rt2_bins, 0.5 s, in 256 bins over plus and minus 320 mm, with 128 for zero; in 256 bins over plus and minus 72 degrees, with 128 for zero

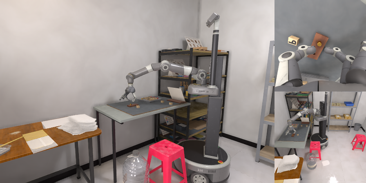R 782 221 70, 2 0 -100, 98 -18 2, 24, tips 0 -25 158, 30 125 157, 0 22 160, -30 125 157. Base. Camera 27 1887 491, 37 -91 -17, -93 -37 -1

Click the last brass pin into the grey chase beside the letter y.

0 128 128 117 128 128 128 212 128 128 128 128 128 128 128 128 128 128 128 128 128 128 128
